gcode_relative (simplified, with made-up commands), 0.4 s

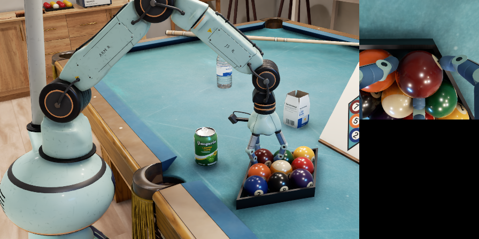R 460 -279 55, 1 0 -100, 97 25 1, 59, tips 0 -38 147, 34 19 147, -32 18 147. Base. Camera -173 -1098 664, 37 83 -42, 90 -43 -6

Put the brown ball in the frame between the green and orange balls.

G91 G1 X-0.3 Y0.1 Z28.0 A-0.4 B0.3 C0.0 S80.7
M100 (thumb) 0.0 -13.5 0.8
M100 (index) 12.0 7.7 0.9
M100 (middle) -13.4 7.9 1.0
